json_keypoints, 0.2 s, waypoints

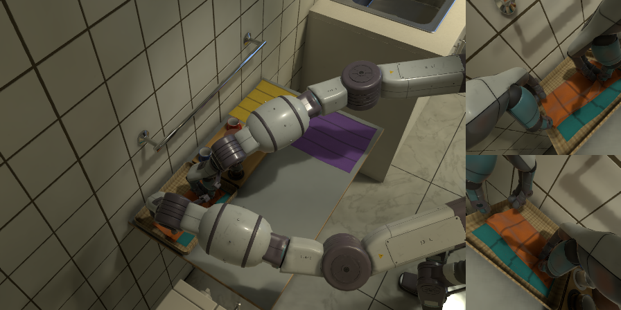R 909 248 36, -17 1 -99, 98 -7 -17, 0, tips 21 50 152, 30 69 154, 6 67 154. L 975 406 73, 0 0 -100, -87 49 0, 50, tips 21 -22 154, 30 -92 154, 6 -93 155. Base. Camera 507 987 1278, 24 -58 -78, -94 -35 -2
{"right": {"points": [929.2, 247.3, 154.3, 899.4, 249.0, 37.7, 919.1, 247.6, 34.3], "thumb": [20.7, 50.0, 151.9], "index": [29.8, 69.1, 154.0], "middle": [6.2, 67.5, 153.5]}, "left": {"points": [975.9, 406.5, 193.4, 945.0, 423.5, 73.5, 1005.9, 389.4, 73.2], "thumb": [21.4, -22.4, 153.6], "index": [29.8, -92.4, 154.2], "middle": [6.1, -92.9, 154.7]}, "base": [0.0, 0.0, 0.000]}

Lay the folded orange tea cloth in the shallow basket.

{"right": {"points": [926.5, 246.7, 154.6, 894.2, 249.2, 38.1, 923.0, 247.2, 33.8], "thumb": [21.6, 44.0, 154.0], "index": [29.8, 72.1, 155.0], "middle": [6.2, 71.5, 154.5]}, "left": {"points": [976.0, 406.3, 193.5, 945.2, 423.2, 73.6, 1005.8, 389.3, 73.3], "thumb": [21.6, -22.4, 153.7], "index": [29.8, -91.9, 154.2], "middle": [6.1, -93.1, 154.8]}}
